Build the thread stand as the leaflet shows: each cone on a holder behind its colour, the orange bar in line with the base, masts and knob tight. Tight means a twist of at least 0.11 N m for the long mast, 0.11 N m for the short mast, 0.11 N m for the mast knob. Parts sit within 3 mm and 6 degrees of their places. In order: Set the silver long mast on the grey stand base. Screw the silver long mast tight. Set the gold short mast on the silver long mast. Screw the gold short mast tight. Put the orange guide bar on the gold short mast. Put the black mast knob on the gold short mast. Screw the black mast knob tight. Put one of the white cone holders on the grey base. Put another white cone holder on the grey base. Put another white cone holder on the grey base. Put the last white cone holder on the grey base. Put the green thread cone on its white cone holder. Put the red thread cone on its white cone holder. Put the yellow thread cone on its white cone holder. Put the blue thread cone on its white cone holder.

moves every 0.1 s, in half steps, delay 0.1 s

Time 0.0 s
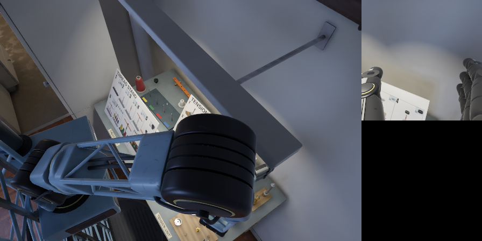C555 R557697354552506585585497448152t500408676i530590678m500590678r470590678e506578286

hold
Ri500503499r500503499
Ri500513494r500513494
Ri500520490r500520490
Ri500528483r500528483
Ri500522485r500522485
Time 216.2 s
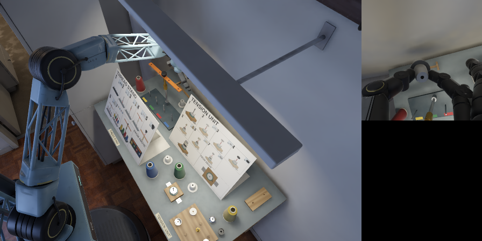C555 R501726483528588538531529410022t500476676i530595676m500521677r470595676e402627385

R440426457491466486500
R441448442493472490500e458442435
R445470433493476493500e465446430
R440492419495478496500
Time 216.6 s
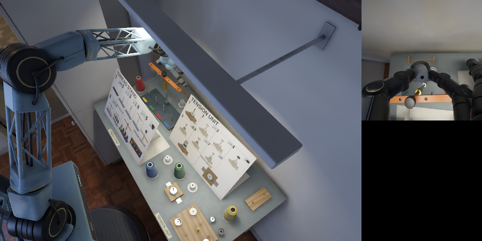C555 R489712473528587541554521419022t500476676i530595676m500521677r470595676e394613370

R434508410496478499500
R431526415492478501500
R433542432488478503500
R434564452484476508500
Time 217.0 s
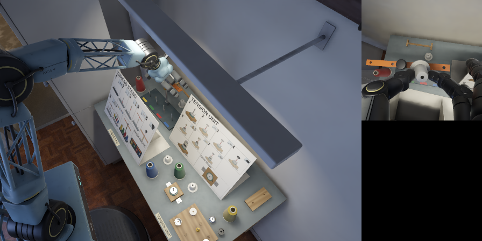C555 R475714456522588541567517428022t500476676i530595676m500521677r470595676e390602352

R441578462481470513500
R448592477478462516500
R457598491475456517500
R468592499478452516500
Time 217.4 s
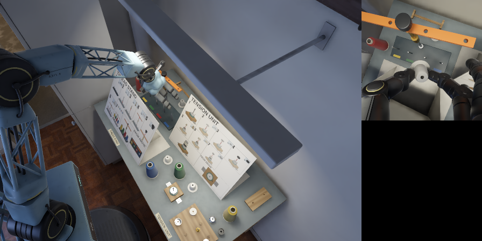C555 R461734449503595530584514447022t500476676i530595676m500521677r470595676e396604355

R479578505482448514500
R490564503487448508500
R497552500492452504500
R502538497497458500500e528524526
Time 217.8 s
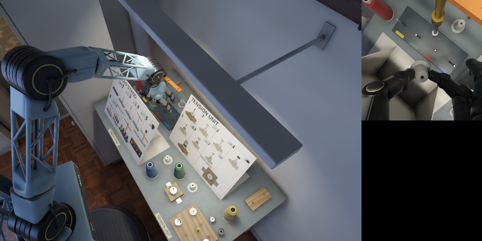C555 R458747449490598520596515476022t500476676i530595676m500521677r470595676e404610363

R506526495498466499500e517516517
R502514497498480499500e511510508
hold
hold
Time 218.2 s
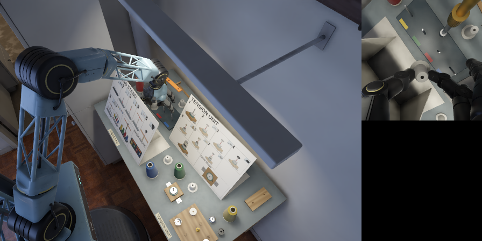C555 R458752448486598516599515496022t500476676i530595676m500521677r470595676e409614367

hold
R510510493501484498500
R520520482501468496500
R529524474502454494500
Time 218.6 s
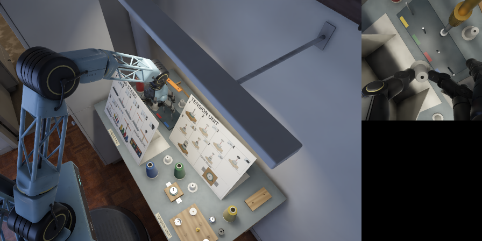C555 R460754447486598515599513507022t500476676i530595676m500521677r470595676e411615367

R528520471503448490500
R527512473505444484500
R528504478505446476500m500484495
R539500491507450473500
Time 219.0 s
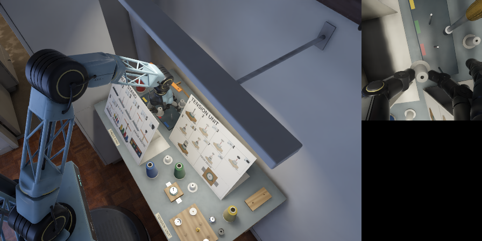C555 R466757441492599513589501545022t500476676i530595676m500521677r470595676e415615364

R550502502506456475500
R552506510505466479500
R542508513503476485500
R527508510501486491500
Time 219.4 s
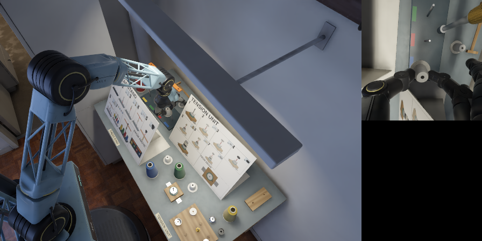C555 R476758443502599516575488565022t500476676i530595676m500521678r470595676e417615363

R518510506502494494500
R509506501
hold
hold
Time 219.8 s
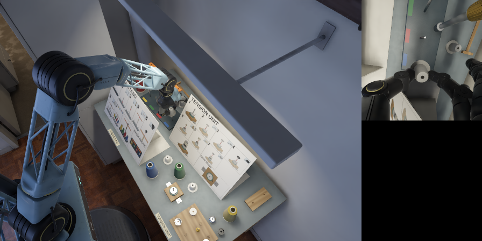C555 R479760444505598517571485569022t500476676i530595676m500521678r470595676e419617364

R500500500
R500504500
R498506499
R498508499
R500510500
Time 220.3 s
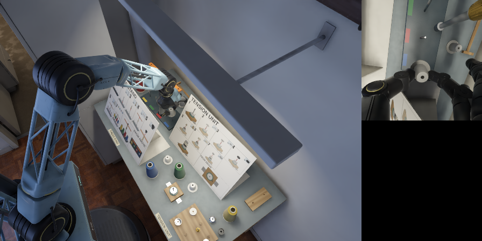C555 R479761444505598517571485568022t500476676i530595676m500521678r470595676e420617365

R501512498
R501512498
R500510500500498500500
R500508500
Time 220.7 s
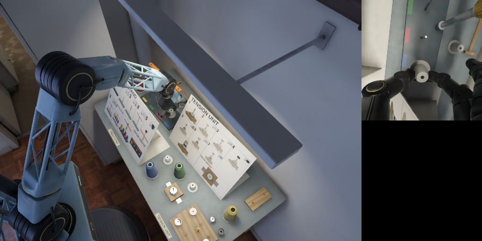C555 R479763444505598517571485569022t500476676i530595676m500521678r470595676e421618365

hold
R498500499
hold
hold
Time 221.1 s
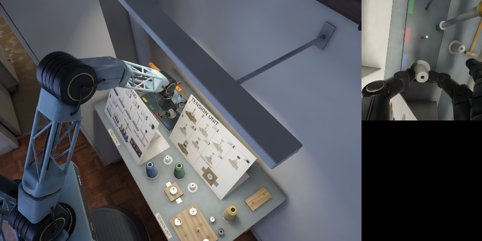C555 R479764444505598517571485569022t500476675i530595676m500521678r470595676e421618366

R500516500
R500532500
R500542500
R500542500
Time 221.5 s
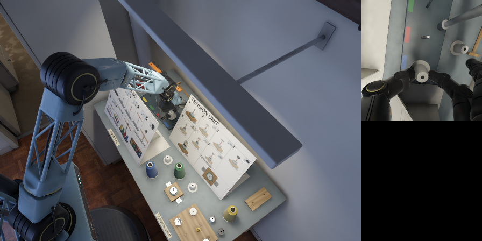C555 R479769444505598517571485569022t500476675i530595676m500521678r470595676e423621368

R501540498
R501538498
R500528497
R500518500
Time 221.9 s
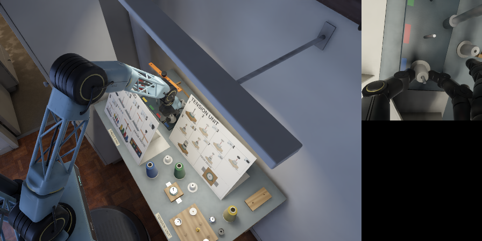C555 R479777444505598517571485569022t500476675i530595676m500521678r470595676e425624370

R500508500
R500506500
hold
hold
